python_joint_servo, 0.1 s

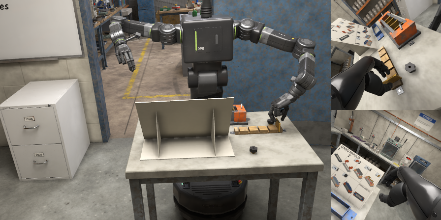R joints 65 116 -66 126 116 -24 -7, 361 -398 347, 37 26 -89, 89 16 42, 27, tips 14 26 125, 23 68 126, 6 67 125, -10 40 66, -21 39 59. L joints 57 59 -73 81 113 -67 -82, 433 305 70, 0 0 -100, 0 100 0, 22, tips 15 -28 125, 24 -65 125, 6 -65 125, -10 -40 66, -21 -39 60. Torso joints 375. Base. Camera 1844 -164 765, -91 -5 -40, -3 100 -7
right.servo_j([1.139, 2.018, -1.144, 2.205, 2.026, -0.412, -0.130])
right.gripper.move(0.027)
right.move_thumb(0.014, 0.026, 0.125)
right.move_index(0.023, 0.068, 0.126)
right.move_middle(0.006, 0.067, 0.125)
right.move_ring(-0.010, 0.040, 0.066)
right.move_little(-0.021, 0.039, 0.059)
left.servo_j([0.998, 1.034, -1.267, 1.409, 1.980, -1.167, -1.429])
left.gripper.move(0.022)
left.move_thumb(0.015, -0.028, 0.125)
left.move_index(0.024, -0.065, 0.125)
left.move_middle(0.006, -0.065, 0.125)
left.move_ring(-0.010, -0.040, 0.066)
left.move_little(-0.021, -0.039, 0.060)
torso.move(0.375)
base.move(0.000, 0.000, 0.000)

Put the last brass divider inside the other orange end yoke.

right.move_thumb(0.015, 0.026, 0.125)
right.move_index(0.023, 0.068, 0.125)
right.move_middle(0.005, 0.067, 0.126)
right.move_ring(-0.010, 0.040, 0.065)
left.servo_j([0.977, 1.021, -1.268, 1.389, 1.976, -1.151, -1.449])
